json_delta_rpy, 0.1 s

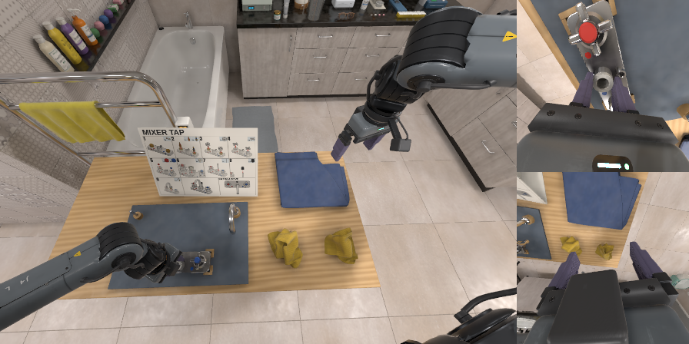R 421 -372 1204, 0 0 -100, 0 -100 0, 94. L 362 219 919, 0 0 -100, 66 -75 0, 35. Base. Camera 221 -23 1635, 45 -17 -87, -35 -94 0

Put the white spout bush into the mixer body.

{"left": {"grip": 0.53}}
